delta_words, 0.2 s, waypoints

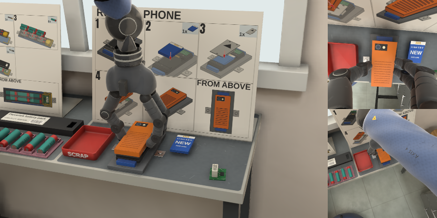R -85 487 811, 2 100 0, 95 -1 -30, 52, tips 0 -37 176, 15 38 178, -15 38 178. Camera 533, -2 46 89, 100 4 0

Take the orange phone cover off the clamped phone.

R right 1 up 12 near 2 tipaway 0 close 15t500533489i500473493m500473493
